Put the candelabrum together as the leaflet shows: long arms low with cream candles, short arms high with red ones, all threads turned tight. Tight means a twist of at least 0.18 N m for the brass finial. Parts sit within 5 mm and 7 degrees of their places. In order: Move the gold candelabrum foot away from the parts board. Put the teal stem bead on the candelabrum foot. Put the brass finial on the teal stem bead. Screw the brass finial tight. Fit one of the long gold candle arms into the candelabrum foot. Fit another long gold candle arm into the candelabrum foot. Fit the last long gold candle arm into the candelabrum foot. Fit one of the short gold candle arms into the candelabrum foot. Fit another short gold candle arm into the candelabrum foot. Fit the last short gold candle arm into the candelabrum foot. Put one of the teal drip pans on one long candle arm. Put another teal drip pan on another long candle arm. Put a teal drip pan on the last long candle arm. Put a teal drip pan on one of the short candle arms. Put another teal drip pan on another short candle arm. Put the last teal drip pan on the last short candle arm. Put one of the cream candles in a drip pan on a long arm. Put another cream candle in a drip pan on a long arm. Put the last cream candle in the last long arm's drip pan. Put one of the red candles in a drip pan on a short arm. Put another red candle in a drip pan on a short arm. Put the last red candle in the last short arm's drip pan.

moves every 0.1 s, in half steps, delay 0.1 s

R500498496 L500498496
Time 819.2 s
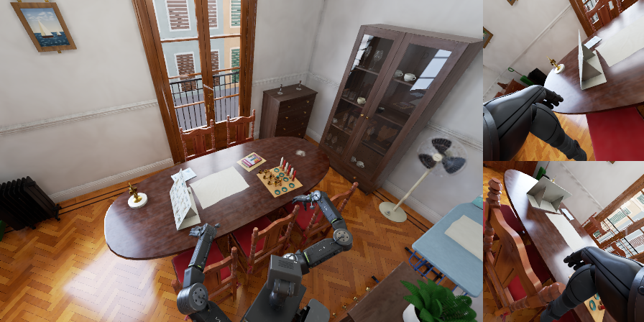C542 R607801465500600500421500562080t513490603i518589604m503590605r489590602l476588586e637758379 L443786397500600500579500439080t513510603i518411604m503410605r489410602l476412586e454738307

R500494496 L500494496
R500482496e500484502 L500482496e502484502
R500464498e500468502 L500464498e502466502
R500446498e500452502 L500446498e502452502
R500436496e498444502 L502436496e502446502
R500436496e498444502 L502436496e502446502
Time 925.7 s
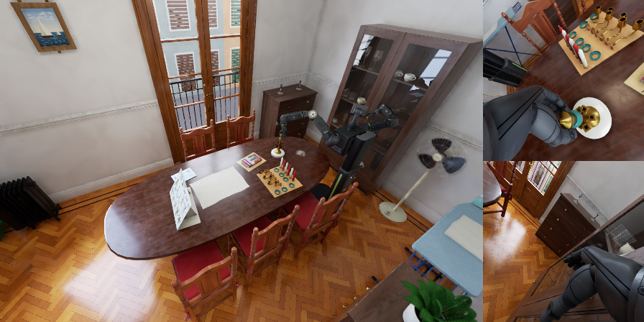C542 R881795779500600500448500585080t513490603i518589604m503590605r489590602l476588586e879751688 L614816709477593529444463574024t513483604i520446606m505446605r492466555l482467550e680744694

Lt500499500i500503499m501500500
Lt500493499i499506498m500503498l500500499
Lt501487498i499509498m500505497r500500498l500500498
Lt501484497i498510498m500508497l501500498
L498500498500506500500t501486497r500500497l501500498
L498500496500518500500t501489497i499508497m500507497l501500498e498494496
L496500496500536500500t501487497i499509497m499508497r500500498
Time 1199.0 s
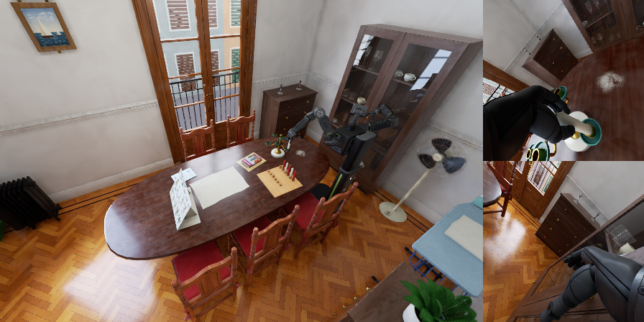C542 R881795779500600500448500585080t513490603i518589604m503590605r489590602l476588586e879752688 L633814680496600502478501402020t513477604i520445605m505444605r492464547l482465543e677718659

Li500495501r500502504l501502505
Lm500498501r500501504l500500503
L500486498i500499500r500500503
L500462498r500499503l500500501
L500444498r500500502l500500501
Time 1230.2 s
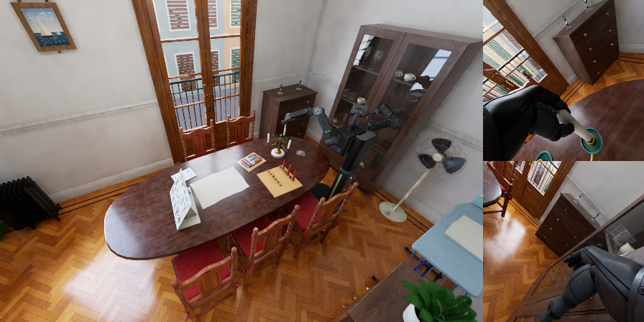C542 R881795779500600500448500585080t513490603i518589604m503590605r489590602l476588586e879752688 L629806740513599502530498404013t513473604i520447605m506448605r492464547l482465543e688730689

L500508496
hold
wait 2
L500504498
L500510498
L500512498
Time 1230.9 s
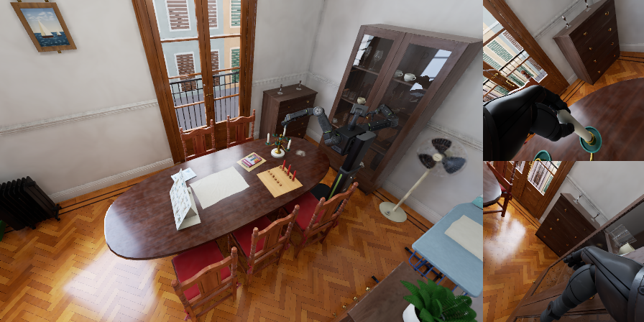C542 R881795779500600500448500585080t513490603i518589604m503590605r489590602l476588586e879752688 L630808740512599502529498404013t513473604i520447605m506448605r492464547l482465543e688731690

L498512496t500486496i500507498m499509497
hold
hold
L500500498
hold
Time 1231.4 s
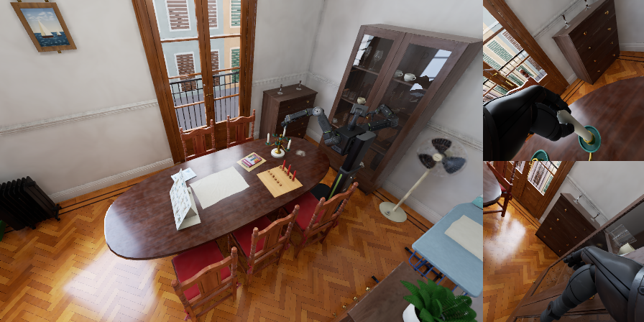C542 R881795779500600500448500585080t513490603i518589604m503590605r489590602l476588586e879752688 L629810740512599502529498404012t512473605i521448605m505449606r492464547l482465543e688732690

hold
hold
L498510496
L498522496e498514510
L498526496e498516512
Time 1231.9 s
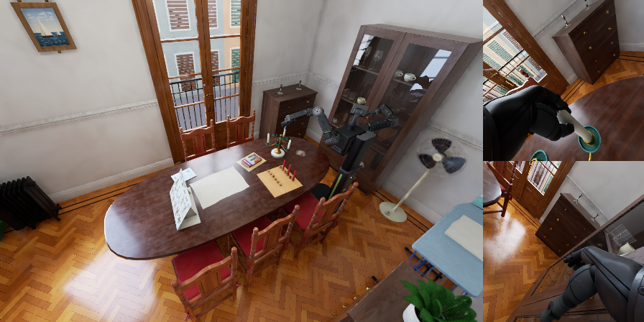C542 R881795779500600500448500585080t513490603i518589604m503590605r489590602l476588586e879752688 L630811740512599502529498404012t512473605i521448605m505449606r492464547l482465543e688732690

L498522496t502485495i498506498m500508496e500514510
L500512496
hold
hold
hold
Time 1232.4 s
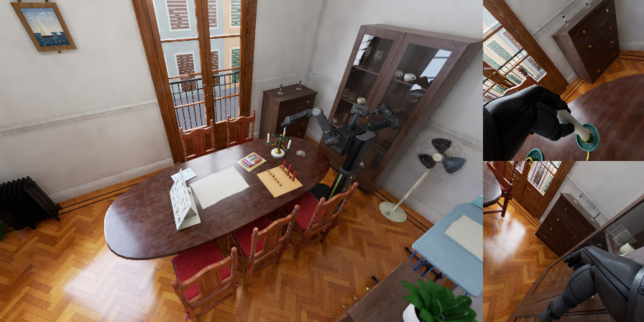C542 R881795779500600500448500585080t513490603i518589604m503590605r489590602l476588586e879752688 L630814740512599502529498404012t513473605i520447605m505449605r492464547l482465543e687734692

hold
Lt501489497i499505499m500506498
Lt500496499i500502499m500502499
Lt500501500i500499500m500499500
Lt500501500i500499500m500499500
Lt500502500i500498500m500498500
Lt500502500i500498500m500498500
Lt500506500i500494500m500494500r500501501l500500501
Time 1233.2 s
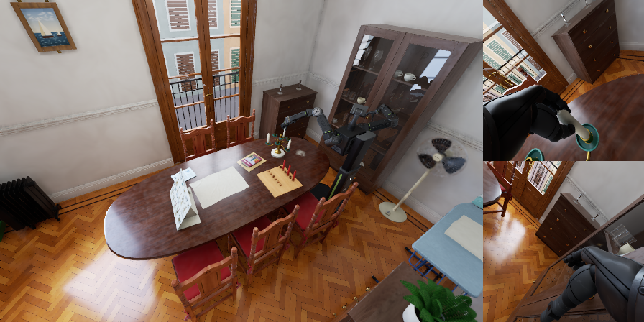C542 R881795779500600500448500585080t513490603i518589604m503590605r489590602l476588586e879752688 L630814740512599502529498404018t513476605i521445605m505446606r492464547l482465543e687734692

Lt500508500i500493500m500492500r500501504l501502502
Lt500506500i499495500r500501503l500502504
Lr500501506l500501503
hold
Lr500501504l501500501
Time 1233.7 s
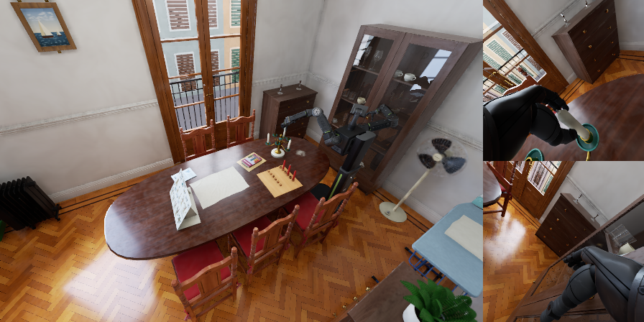C542 R881795779500600500448500585080t513490603i518589604m503590605r489590602l476588586e879752688 L630814740512599502529498404032t513483605i520438605m505438606r492466554l482467547e687734692

L500496498l501500501
L500476498l500500501
L500452498l500500501e508478486
L498438496l500500501e509470478
L498440496l500500501e507472478
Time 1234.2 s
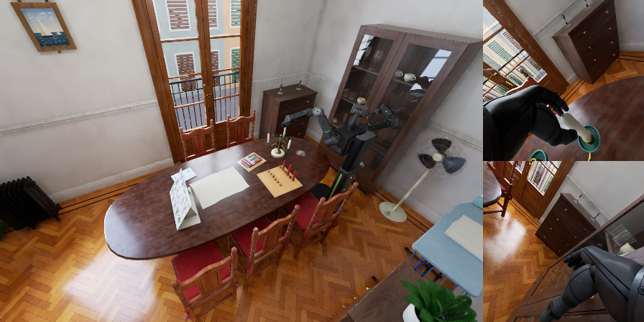C542 R881795779500600500448500585080t513490603i518589604m503590605r489590602l476588586e879752688 L630808740512599502529498404032t513483605i520438605m505438606r492467555l482467548e689731690

L498458496l500500501
Ll500500502
hold
L500498498
hold
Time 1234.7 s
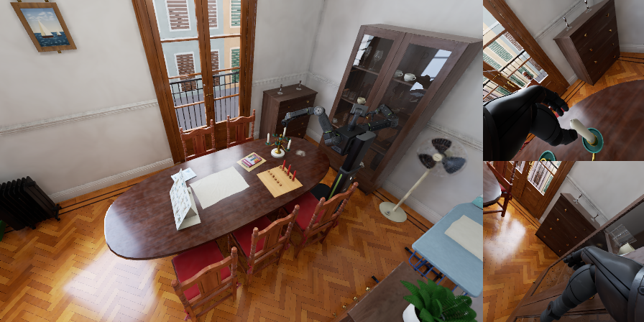C542 R881795779500600500448500585080t513490603i518589604m503590605r489590602l476588586e879752688 L629803740512599502529498404032t513483605i520438605m505438606r492467555l482467550e689729688

hold
L498480492i500499500m500499500
L497462482e503478480
L494464448500500502500e499464460
L491480412500502504500e492456444
L488504384
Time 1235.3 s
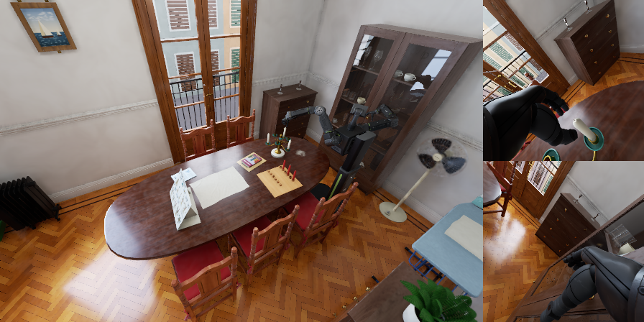C542 R881795779500600500448500585080t513490603i518589604m503590605r489590602l476588586e879752688 L629798736511599502529498404033t513483605i520437605m505437606r492467555l482467550e689724683

L486518369500504504500
L486526365500504504500
L486530363498504504500e470474429
L486530363498504504500
L487530361498504504500
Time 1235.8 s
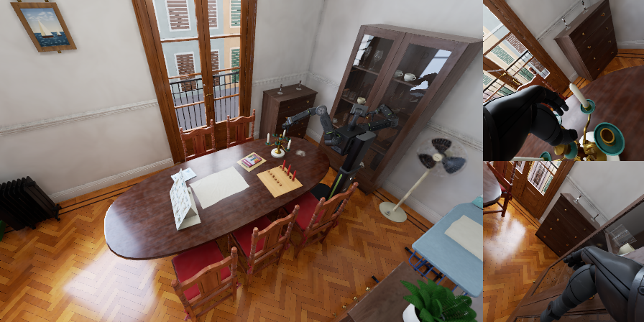C542 R881795779500600500448500585080t513490603i518589604m503590605r489590602l476588586e879752688 L626802709508600502527500404033t513483605i520437605m505437606r492467555l482467550e684717668

L487530361498504504500
L487530361498504504500e468496441
L487532361498504504500e471506467
L487532361498504504500e468516489
L485530361498504504500e465518483
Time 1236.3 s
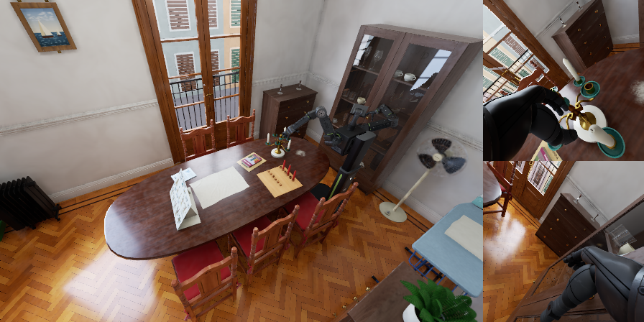C542 R881795779500600500448500585080t513490603i518589604m503590605r489590602l476588586e879752688 L623809680505600502524500403033t513483605i520437605m505437606r492467555l482467550e677717657

L484530363498504504500
L484534363498502504500
L486540363498502504500
L488558374498502504500
L490576390498502504500
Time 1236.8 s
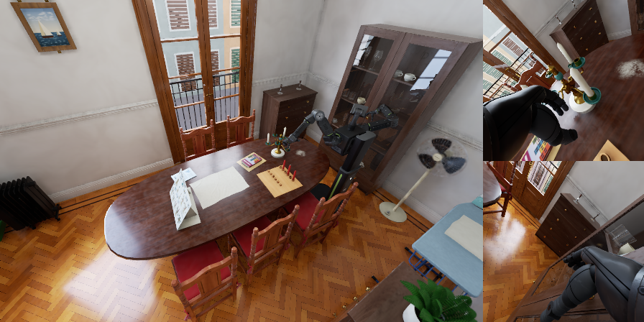C542 R881795779500600500448500585080t513490603i518589604m503590605r489590602l476588586e879752688 L620816653502600501522501403033t513483605i520437605m505437606r492467555l482467550e668721646

L491594418498502504500e438554432
L494602444e442558440
L497588470e455552457
L500568486e469540473
L500538496e482522485
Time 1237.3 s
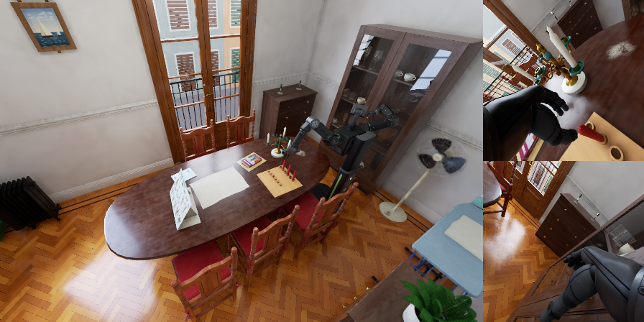C542 R881794779500600500448500585080t513490603i518589604m503590605r489590602l476588586e879752688 L618835639500600501521501402033t513483605i520437605m505437606r492467555l482467550e656732634

hold
hold
hold
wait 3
L500500500
hold
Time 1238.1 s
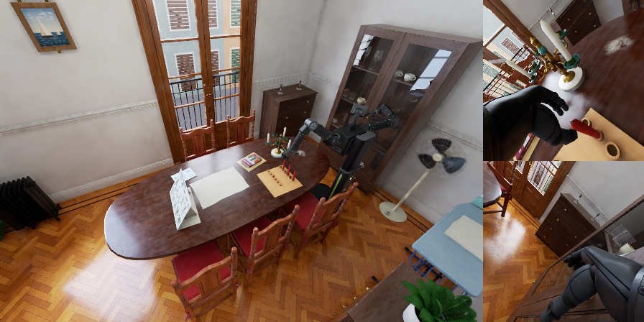C542 R881795779500600500448500585080t513490603i518589604m503590605r489590602l476588586e879752688 L618838639500600500521500402033t513483605i520437605m505437606r492467555l482467550e655733633

hold
L500516500
L500532502
L500546502498502500500
L498548500
L500544498
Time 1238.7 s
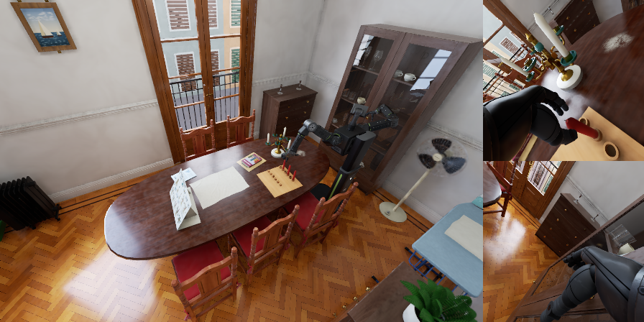C542 R881794779500600500448500585080t513490603i518589604m503590605r489590602l476588586e879752688 L618845639500600500521500402033t513483605i520437605m505437606r492467555l482467550e652737632

L500536498
L502524498
hold
hold
L500500500
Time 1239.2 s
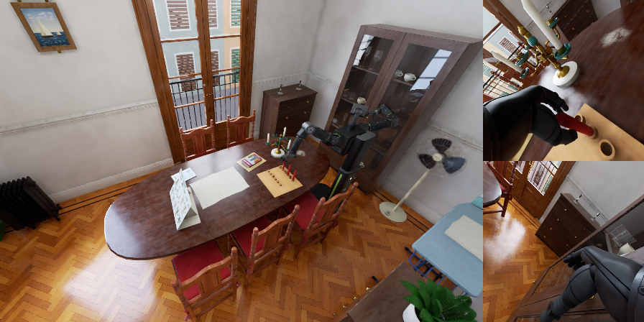C542 R881795779500600500448500585080t513490603i518589604m503590605r489590602l476588586e879752688 L618850639500600499521500402033t513483605i520437605m505437606r492467555l482467550e651741630

Lt500496500i500503500m500504500
Lt500493500i500505500m500506500
Lm500506500
Lt500494499i500505500m500506499
Lt500495499i500505500m500506499
Lt500495500i500505500m500505500
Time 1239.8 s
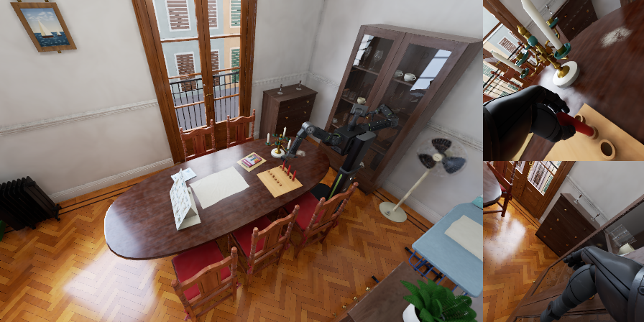C542 R881795779500600500448500585080t513490603i518589604m503590605r489590602l476588586e879752688 L618850639500600499521500402017t513475604i520444605m505446605r492467555l482467550e651741630

Lt500499500i500505500m500502500
Lt500502500i500505500m500499500
Lt500498499i500501499m500501499
Lt500490498i500502499m500504499l500500499
Lt501485496i499503499m500506498r500500498l501500498
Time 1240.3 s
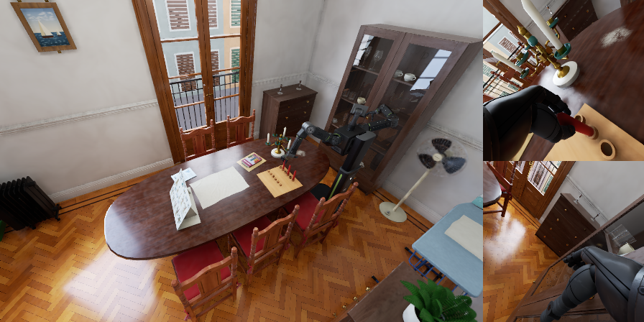C542 R881795779500600500448500585080t513490603i518589604m503590605r489590602l476588586e879752688 L618850639500600499521500402015t513475605i520448605m505447605r492467555l482467550e651741630

Lt501489497
Lt501489497i499505499m500507498r500500497l501500498
Li499506498l500500498
Lm500507497r500500498l500500498
Lr500500498l500500498
Lt501488496r500500498
Lt501487496r500500498l500500498
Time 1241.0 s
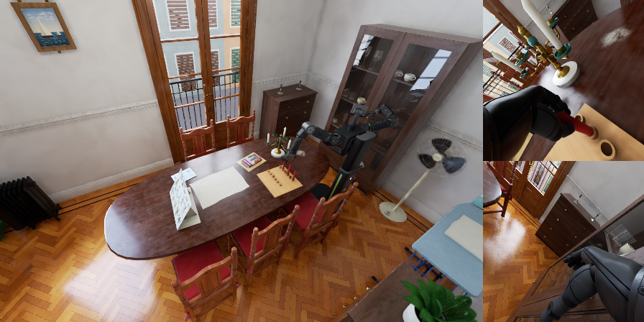C542 R881794779500600500448500585080t513490603i518589604m503590605r489590602l476588586e879752688 L618850639500600499521500402013t513474605i520448605m505448605r492467550l482467546e651741630

Lr500500498
L500492498l500499498
L500478498t501487496r499499499
L500464500t501486496m499507497
L500452500i499506498r500499499l500499499
L500434500
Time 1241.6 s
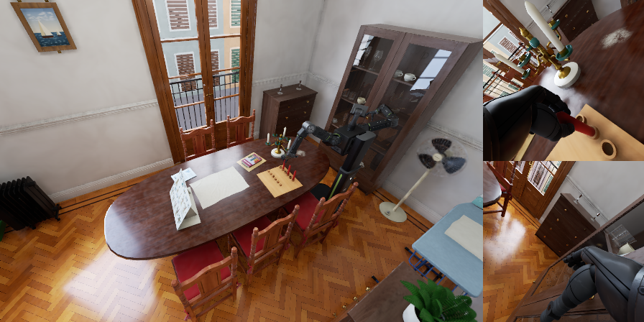C542 R881794779500600500448500585080t513490603i518589604m503590605r489590602l476588586e879752688 L618846639500600500521500402013t513473605i520448605m505448605r492466548l482466543e652737632

L500410500t501486495m500508497r500499499e541444527
L496392514502496500500t501485495i499507498
L489384534502490498500r499499499
L482388557502484498500r500499499
L475398579502480496500
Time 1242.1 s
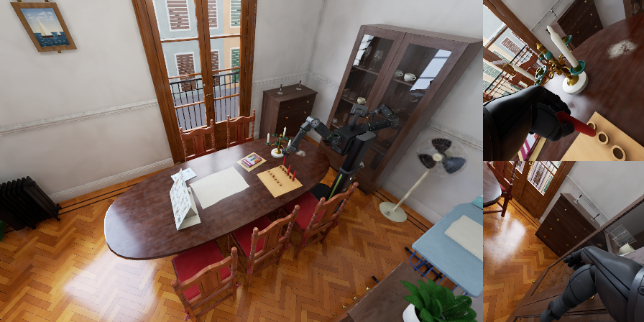C542 R881794779500600500448500586080t513490603i518589604m503590605r489590602l476588586e879752688 L617826642500600500524500403013t513473604i520448605m505447605r491465547l482465543e663725641

L471406593502476498500
L467410599502476498500e554470570
L467410599502474498500e552476568
L467410599504474498500
L467410599504474498500
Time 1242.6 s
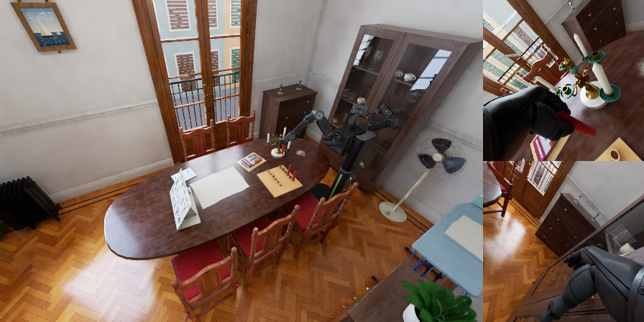C542 R881795779500600500448500585080t513490603i518589604m503590605r489590602l476588586e879752688 L611806662502600501540500409013t513473604i520448605m505447605r492464547l482465543e674718657

L467410599504474498500
L467416597504474498500
L469424593504476500500e532508555
L475452577504480500500e521510541
L484490550
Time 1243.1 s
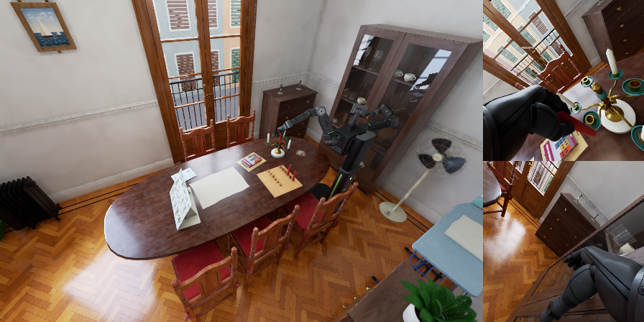C542 R881795779500600500448500585080t513490603i518589604m503590605r489590602l476588586e879752688 L604788683503600503557501418013t513473604i520448605m505447605r492464547l482465543e682719670

L491514522502492500500
hold
L498508498
hold
hold
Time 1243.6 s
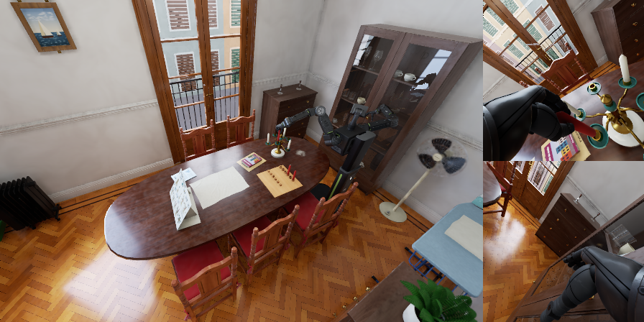C542 R881795779500600500448500585080t513490603i518589604m503590605r489590602l476588586e879752688 L602789688503600504560502420013t513473604i520448605m505447605r492464547l482465543e682721672

hold
hold
hold
L498500494
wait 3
L500514496502500500500
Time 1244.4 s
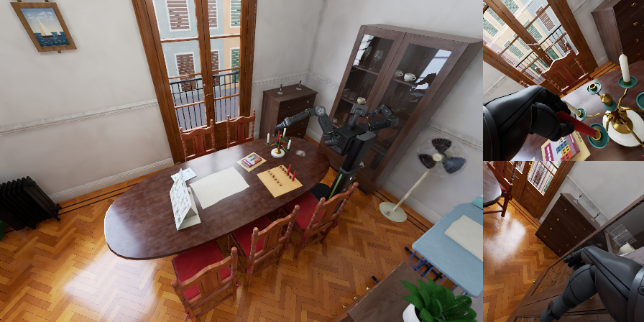C542 R881795779500600500448500585080t513490603i518589604m503590605r489590602l476588586e879752688 L602789687502600504560502420013t513473604i520448605m505447605r492464547l482465543e682721672

L502528496504500500500m500509496
L500526494
L500514496
hold
hold
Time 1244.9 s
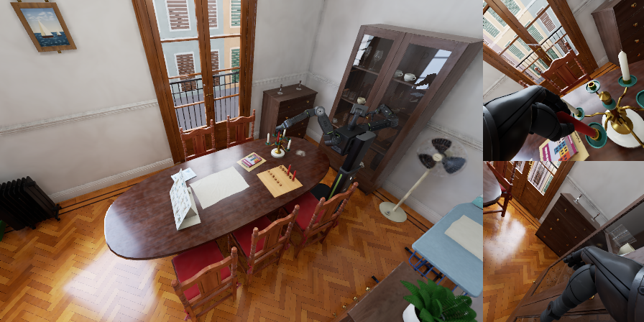C542 R881795779500600500448500585080t513490603i518589604m503590605r489590602l476588586e879752688 L602793687502600506560503420013t513473604i520448605m505448605r492464547l482465543e680721671

hold
L500500496
Lt500486496
L500504496
L500506496
L500506496
L500506498
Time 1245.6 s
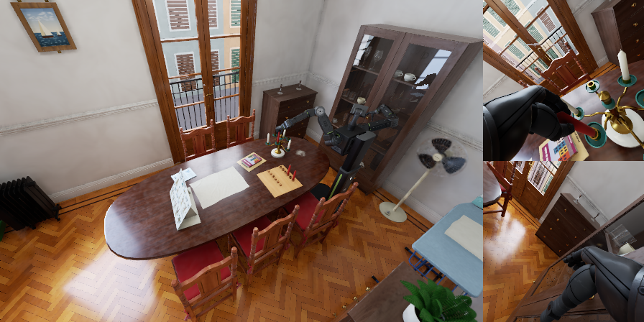C542 R881795779500600500448500585080t513490603i518589604m503590605r489590602l476588586e879752688 L603794687502600506560503420013t513474605i520448605m505448605r492464547l482465543e680721671

L500508498
L500510498
L500508498
hold
hold
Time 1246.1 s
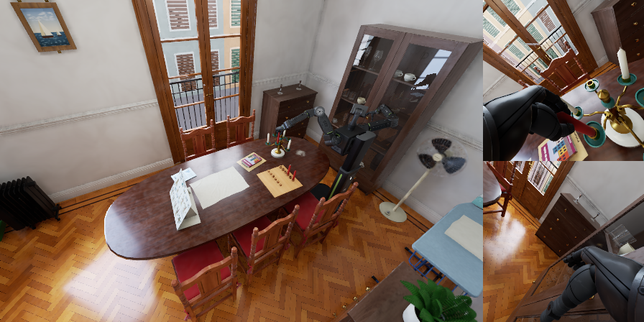C542 R881795779500600500448500585080t513490603i518589604m503590605r489590602l476588586e879752688 L603796687502600506560503420013t513474605i520448605m505448605r492464547l482465543e680722672

hold
L500512496
L500522498
L500526498
L500520498
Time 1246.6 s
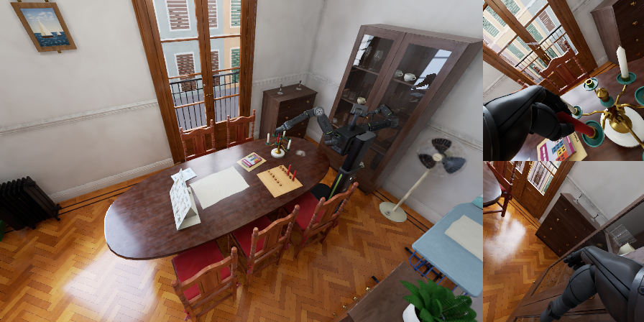C542 R881795779500600500448500585080t513490603i518589604m503590605r489590602l476588586e879752688 L603798687502600505560503420013t513474605i520448605m505448605r492464547l482465543e679723672

L500512496
hold
hold
L500500498
hold
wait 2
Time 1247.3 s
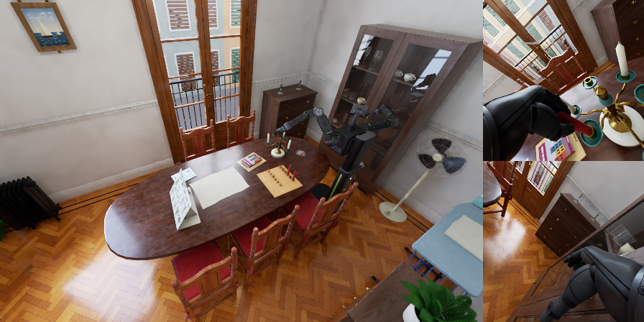C542 R881795779500600500448500585080t513490603i518589604m503590605r489590602l476588586e879752688 L603800687502600506560503420013t513474605i519448605m505448605r492464547l482465543e678723672

Lt501489496i499504498m500507497
Lt500496499i500501499m500502499
Lt500501500i500499500m500499500
Lt500501500i500499500m500499500
Lt500502500i500498500m500498500
Lt500502500i500498500m500498500
Lt500506500i500495500m500494500r500501501l500500501
Lt500507500i500493500m500493500r500502503l501502502
Lr500501505l500501503
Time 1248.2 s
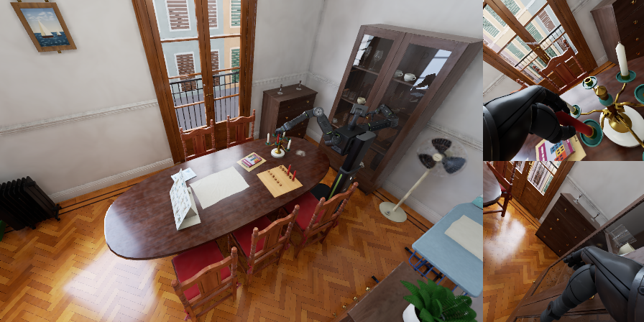C542 R881795779500600500448500585080t513490603i518589604m503590605r489590602l476588586e879752688 L603800688502600506560503420026t513480605i520442605m505441605r492465548l482466544e678723672

Ll501502504
Lr500500502l500501505
Lr500500503
L500496496
L500476496e508490494
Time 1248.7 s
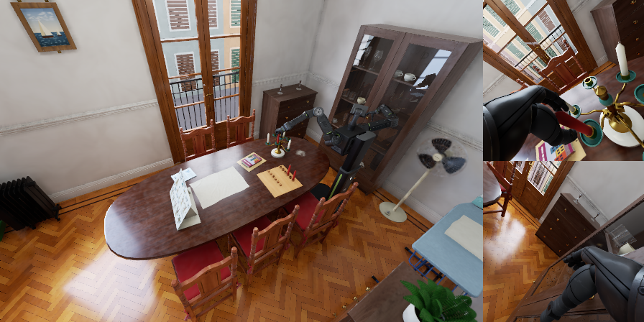C542 R881795779500600500448500585080t513490603i518589604m503590605r489590602l476588586e879752688 L603800687502600506560503420032t513483605i520439605m505438605r492466553l482468549e678723672

L500452496r500500502e516484493
L500438498
L500440496
L500458498
hold
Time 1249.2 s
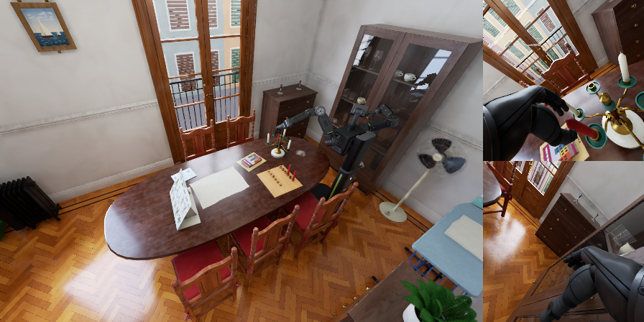C542 R881795779500600500448500585080t513490603i518589604m503590605r489590602l476588586e879752688 L603790687502600505560503420032t513483605i520439605m505438605r492466555l482468550e682720671

hold
hold
hold
L502480492t500501500i500499500m500499500
L505468482500502500500
L516482454500506500500
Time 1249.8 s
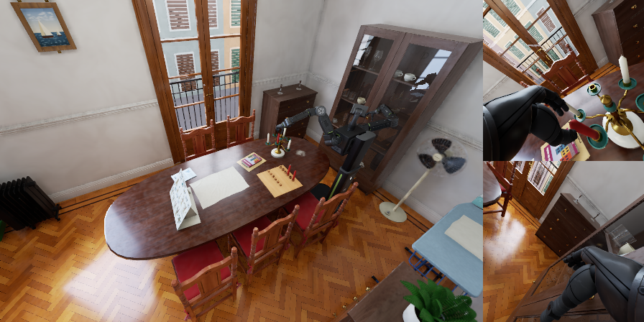C542 R881795779500600500448500585080t513490603i518589604m503590605r489590602l476588586e879752688 L603787687502600506560503420033t512484605i520438605m505438605r492466555l482468550e683719671

L526512425498508500500e501478458
L535542401498510502500
L538560391498512500500
L540568389498512500500
L540572389496514500500
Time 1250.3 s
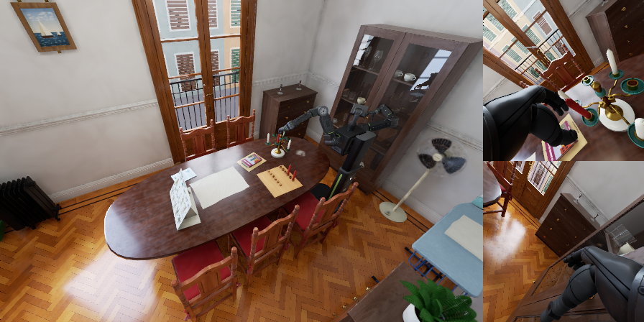C542 R881795779500600500448500585080t513490603i518589604m503590605r489590602l476588586e879752688 L609792670502600505555503417034t512484605i520438605m505437605r492466555l482468550e681715660

L540572389496512500500e465506455
L540572389496512500500e461512457
L542570391496512500500e455520465
L540570391498512502500e449526464
L540570389498512502500e447530454
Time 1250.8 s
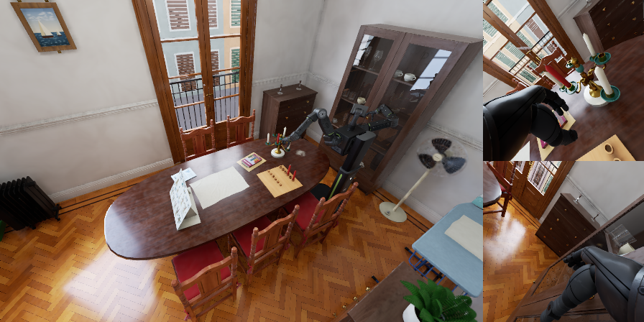C542 R881795779500600500448500585080t513490603i518589604m503590605r489590602l476588586e879752688 L617808647501600503547502412034t512484605i520438605m505437605r492466555l482468550e673718650

L540572389496512502500e450532438
L540576393496512500500e450534426
L537582399496512500500
L531590419
L522596441498506500500
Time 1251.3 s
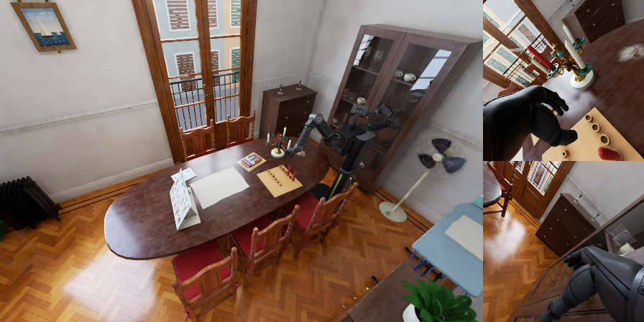C542 R881795779500600500448500585080t513490603i518589604m503590605r489590602l476588586e879752688 L625824625500600501539501408034t512484605i520438605m505437605r492466555l482468550e662726635

L511584466498504500500
L505564484
L502536496
L502516500
hold
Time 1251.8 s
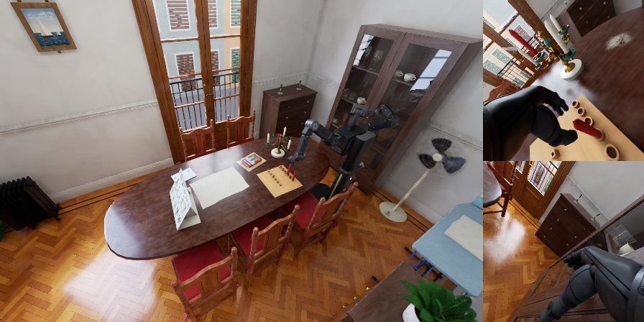C542 R881794779500600500448500585080t513490603i518589604m503590605r489590602l476588586e879752688 L627838619500600501537500407034t512484605i520438605m505437605r492466555l482468550e656733629

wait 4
L500500500
hold
L500500502
hold
hold
